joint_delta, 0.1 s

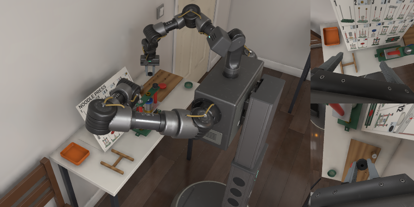R joints 110 20 -123 83 -66 21 -148, 601 -218 197, 0 0 -100, 86 51 0, 29. L joints 115 46 -111 136 -64 -16 -25, 486 234 252, 45 -19 -87, -38 -92 0, 110. Torso joints 743. Base. Camera -260 1092 1322, 40 -64 -66, -85 -53 -1

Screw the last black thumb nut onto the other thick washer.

R516455535528483506549489 L500500500501500500500500 B500500500
